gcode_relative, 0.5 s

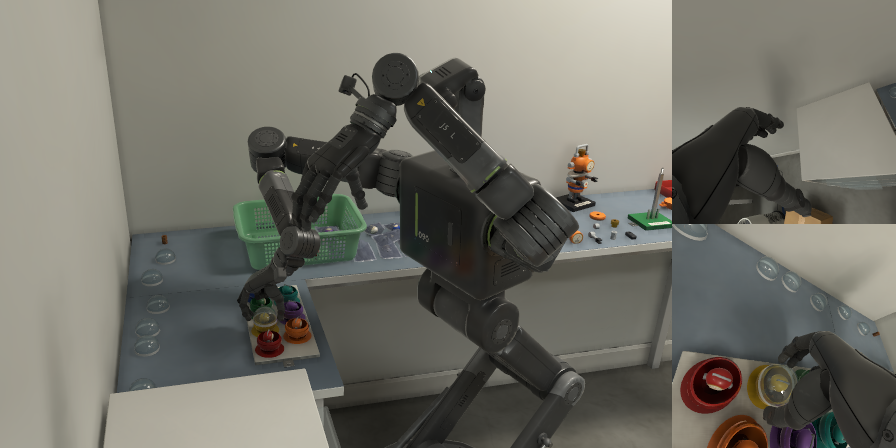R 392 -246 55, -7 2 -100, 69 -72 -6, 62, tips 15 7 124, 24 83 125, 6 84 125, -10 41 59, -22 41 54. L 484 198 516, 0 0 -100, -100 0 0, 96, tips 15 12 123, 21 -106 124, 4 -106 125, -13 -107 122, -28 -104 102. Base. Camera 1013 1034 952, -49 -76 -42, -84 54 0

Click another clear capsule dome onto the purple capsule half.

T1 G91 G1 X50.8 Y-18.2 Z35.2 A-0.3 B-0.5 C-3.9 S68.7
T1 M100 (thumb) 0.0 1.1 0.0
T1 M100 (ring) -0.1 -0.1 2.4
T1 M100 (little) 0.7 -0.8 3.5
T2 G91 G1 X-0.3 Y0.0 Z0.1
